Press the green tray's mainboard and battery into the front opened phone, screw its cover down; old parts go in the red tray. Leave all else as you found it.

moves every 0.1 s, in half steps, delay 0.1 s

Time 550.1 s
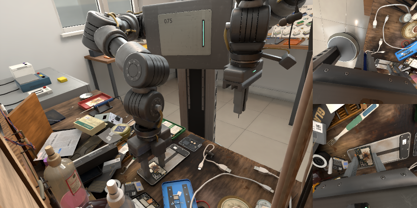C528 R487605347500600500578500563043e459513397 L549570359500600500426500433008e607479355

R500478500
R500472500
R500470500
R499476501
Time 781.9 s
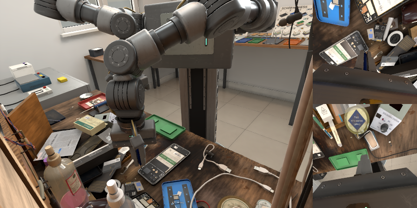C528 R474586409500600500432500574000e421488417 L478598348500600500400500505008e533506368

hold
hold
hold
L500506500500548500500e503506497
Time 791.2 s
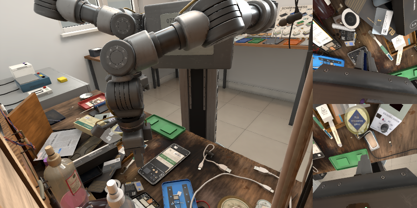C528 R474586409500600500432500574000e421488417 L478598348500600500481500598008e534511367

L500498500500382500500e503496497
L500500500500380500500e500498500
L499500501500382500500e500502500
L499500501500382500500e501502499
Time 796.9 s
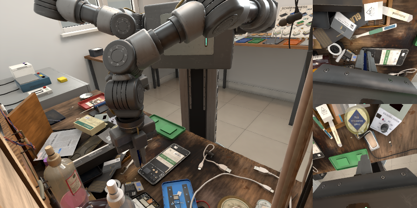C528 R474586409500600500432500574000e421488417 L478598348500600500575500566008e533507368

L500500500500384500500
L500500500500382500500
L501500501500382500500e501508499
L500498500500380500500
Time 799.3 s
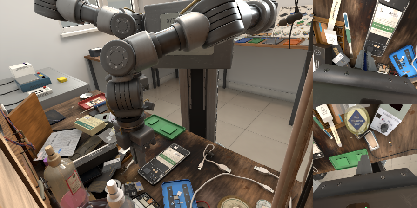C528 R474586409500600500432500574000e421488417 L478598347500600500575500434008e534512367

L501502501500500500500
hold
L500502500
hold
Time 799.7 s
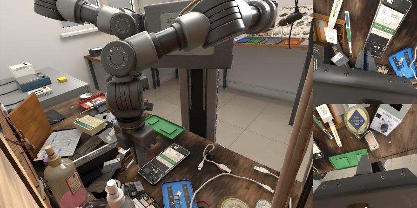C528 R474586409500600500432500574000e421488417 L478598348500600500575500434008e534512367

hold
L500502500500508500500
L500504500500516500500
L500504500500522500500
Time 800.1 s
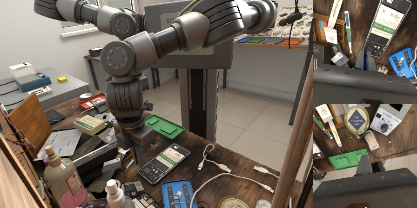C528 R474586409500600500432500574000e421488417 L478598348500600500574500433008e534512367

L500506500500530500500
L500506500500564500500
L500506500500602500500
L500506500500622500500e495472509
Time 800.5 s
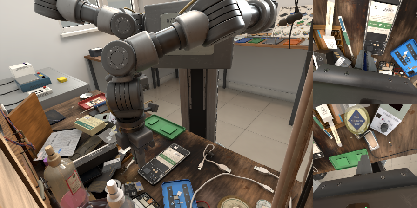C528 R474586409500600500432500574000e421488417 L478598348500600500554500416008e534511367

L500506500499628499500e496476507
L500506500499626499500e496492504
L500506500500628500500e499500501
L500506500500626500500e501504499
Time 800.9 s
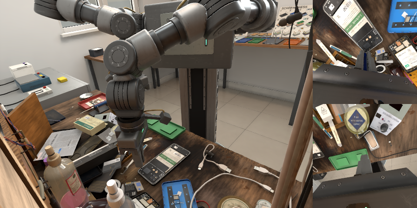C528 R474586409500600500432500574000e421488417 L478598348500600500461500408008e533506368

L500506500500628500500e501504499
L500506500500628500500e501502499
L500506500500628500500e499498501
L500506500500628500500e500502500
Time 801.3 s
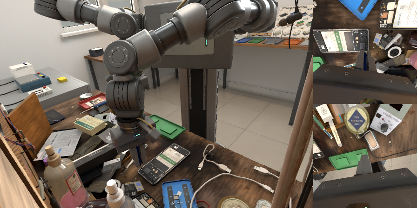C528 R474586409500600500432500574000e421488417 L478598348500600500407500462008e533506368

L500506500500628500500e500502500
L500506500500628500500e500502500
L500506500500630500500e500502500
L500506500500628500500e496508502
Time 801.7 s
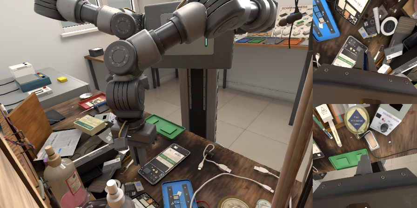C528 R474586409500600500432500574000e421488417 L478598348500600500413500549008e533506368

L500506500500626500500e496506502
L500506500500628500500e501502499
L500506500500628500500e500502500
L500506500500628500500e501504499
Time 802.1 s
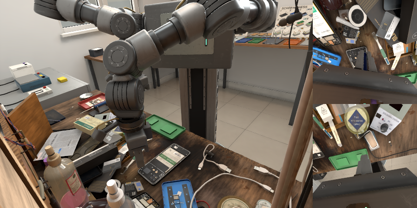C528 R474586409500600500432500574000e421488417 L478598348500600500483500599008e533506368

L500506500500628500500e501502499
L500506500500626500500e501502499
L500506500501618499500
L500506500501578499500
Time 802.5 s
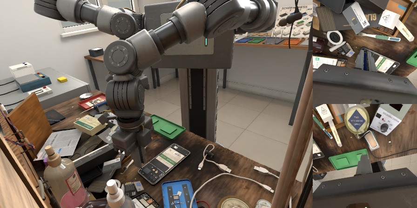C528 R474586409500600500432500574000e421488417 L478598348500600500566500575008e533506368

L500506500500534500500
L500506500500508500500
hold
hold
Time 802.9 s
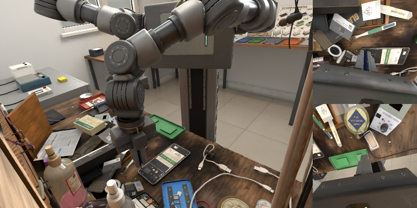C528 R474586409500600500432500574000e421488417 L478598348500600500588500548008e532504369

L500500500
L500498500500494500500
L500496500500454500500
L500496500500410500500
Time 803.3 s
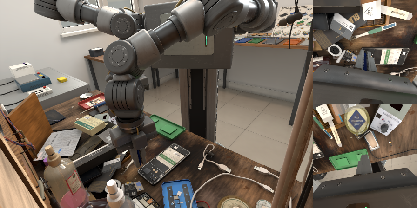C528 R474586409500600500432500574000e421488417 L478598347500600500585500552008e532504369

L501498501500388500500
L501500501500384500500
L500500500500382500500
L500500500499382499500
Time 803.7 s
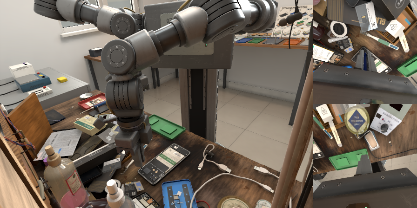C528 R474586409500600500432500574000e421488417 L478598348500600500523500597008e533509367

L500500500499382499500e499512499
L500500500500382500500e501498499
L500500500500382500500e503496497
L501500501500382500500e503502497
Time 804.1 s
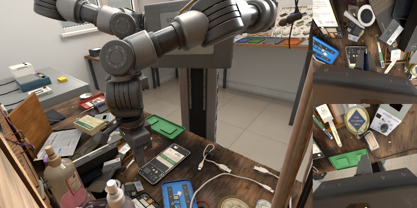C528 R474586409500600500432500574000e421488417 L478598348500600500443500582008e533511367

L500500500500380500500e503502497
L500500500500380500500e501500499
L500500500500382500500e501498499
L500498500500382500500e501498499
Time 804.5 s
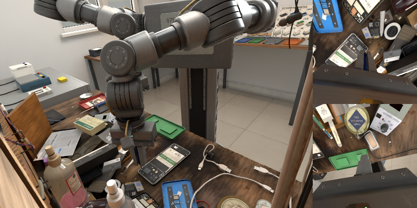C528 R474586409500600500432500574000e421488417 L478598348500600500401500511008e534512367

L500500500500382500500e499500501
L500500500500382500500e499502501
L500500500500382500500e499502501
L500500500500382500500e501500499
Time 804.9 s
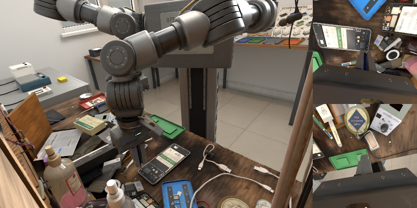C528 R474586409500600500432500574000e421488417 L478598348500600500425500434008e534511367

L500500500500380500500e500496500
L500498500500382500500e500500500
L500498500500382500500e499500501
L501500501500380500500e501502499
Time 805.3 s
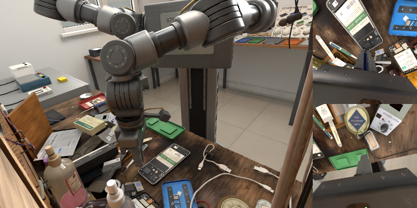C528 R474586409500600500432500574000e421488417 L478598348500600499511499401008e534512367

L500500500500382500500e499496501
L500502500501390501500
L500502500500428500500
L501506501500470500500
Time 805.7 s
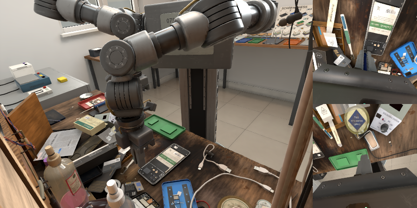C528 R474586409500600500432500574000e421488417 L478598348500600500571500430008e534512367

hold
hold
L500504500500508500500
L500504500501516499500
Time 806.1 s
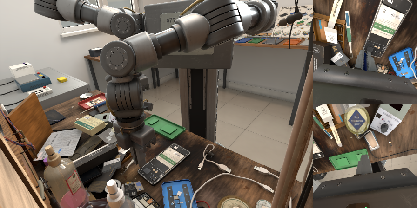C528 R474586409500600500432500574000e421488417 L478598348500600499575500434008e534513367

L500504500501522499500
L500506500500532500500
L500506500500566500500
L500506500500602500500e499476504
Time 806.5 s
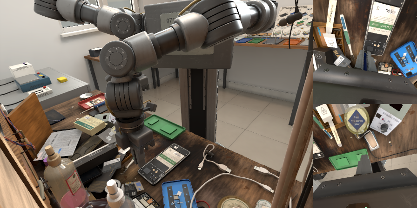C528 R474586409500600500432500574000e421488417 L478598348500600500561500421008e533512367

L500506500500622500500
L500506500500628500500
L500506500500628500500
L501506501500628500500e499496501
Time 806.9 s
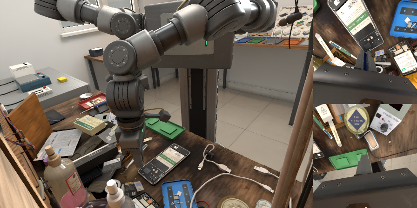C528 R474586409500600500432500574000e421488417 L478598348500600500481500402008e533507368

L501506501500628500500e503504497
L500506500500628500500e501504499
L500506500500628500500e500502500
L500506500499628499500e496508502
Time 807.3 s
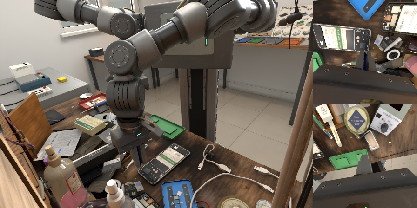C528 R474586409500600500432500574000e421488417 L478598348499600500412500452008e533506368

L500506500499628499500e499502501
L500506500500628500500e500502500
L500506500500628500500e500500500
L500506500500628500500e497508500
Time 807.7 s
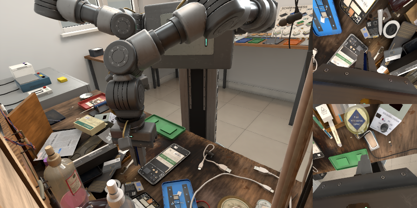C528 R474586409500600500432500574000e421488417 L478598348500600500408500539008e533506368

L500506500500628500500e501504499
L500506500500628500500e501504499
L500506500500628500500e501502499
L500506500501626499500e499502501
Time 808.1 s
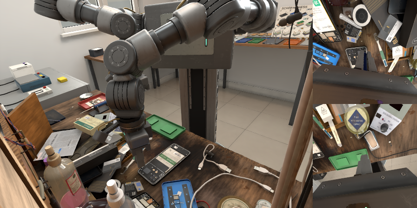C528 R474586409500600500432500574000e421488417 L478598348500600500472500596008e533506368

L500506500501628499500e496508502
L500506500500628500500e496508502
L500506500500628500500e501502499
L500506500500622500500
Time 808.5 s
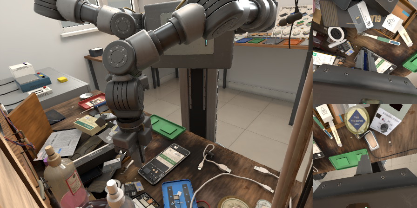C528 R474586409500600500432500574000e421488417 L478598348500600500557500582008e533506368

L500506500500578500500e499498501
L500506500500534500500
hold
hold
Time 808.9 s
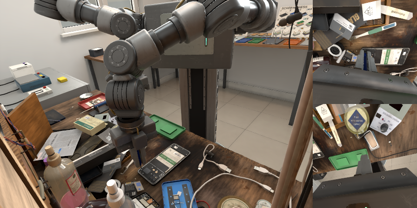C528 R474586409500600500432500574000e421488417 L478598348500600500587500549008e533505369

L500498500
L500492500501494499500
L501490499500454500500
L501494499500410500500
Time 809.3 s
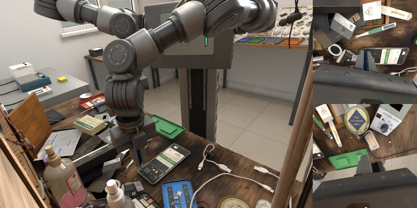C528 R474586409500600500432500574000e421488417 L478597348500600500581500559008e533505368

L503498497500386500500
L501500499500382500500
L501500496500382500500
L503500497500380500500e501506499
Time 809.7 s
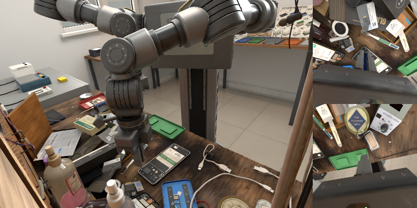C528 R474586409500600500432500574000e421488417 L478597347500600500522500598008e534509367

L503500497500380500500e500500500
L501498499500380500500e500500500
L500498497500380500500e501500499
L501502496500380500500e500502500
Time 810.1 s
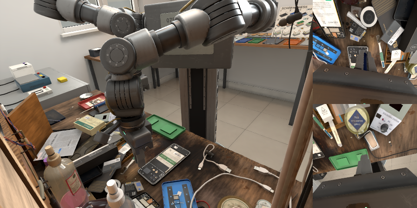C528 R474586409500600500432500574000e421488417 L478597346500600500441500581008e534511367

L501500496500380500500e500500500
L501500499500380500500e500500500
L501500499500382500500e500500500
L501500499500382500500e500504500
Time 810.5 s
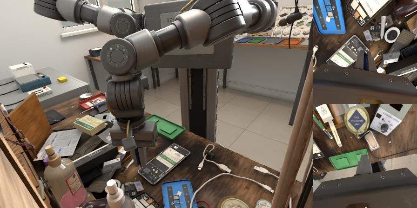C528 R474586409500600500432500574000e421488417 L478597346500600500400500508008e534511367

L503500497500380500500e501504499
L503500497500378500500e501502499
L501498496500382500500e500498500
L500500497500380500500e499498501
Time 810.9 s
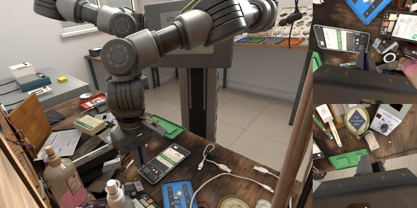C528 R474586409500600500432500574000e421488417 L479597345500600500428500430008e534511366

L500498497500380500500e499500501
L501498499500380500500e499502501
L503500497500380500500e501502499
L503500497500382500500e500498500
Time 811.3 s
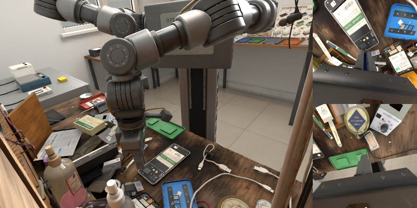C528 R474586409500600500432500574000e421488417 L479597344500600499515499401008e534511366

L501500496500380500500e499496501
L500500497500388500500
L501500499500428500500
L500500500500470500500
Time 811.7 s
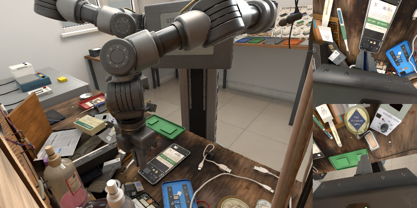C528 R474586409500600500432500574000e421488417 L479597344500600500575499434008e534511367

hold
hold
hold
hold
hold
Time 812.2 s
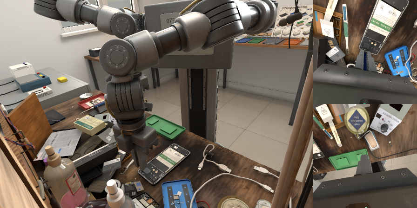C528 R474586409500600500432500574000e421488417 L479597344500600500579499438008e534512367

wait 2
L501502501
L501506501
L500508500
L501506499
hold
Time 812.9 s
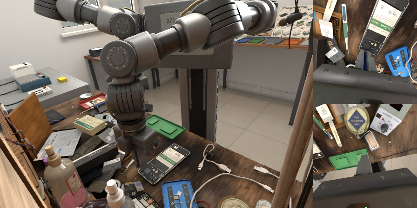C528 R474586409500600500432500574000e421488417 L479598344500600500579499438008e534513367

L500502500
hold
hold
hold
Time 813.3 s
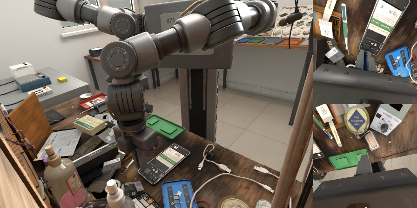C528 R474586409500600500432500574000e421488417 L479598344500600500579499438008e534513367

hold
L500504500
hold
hold
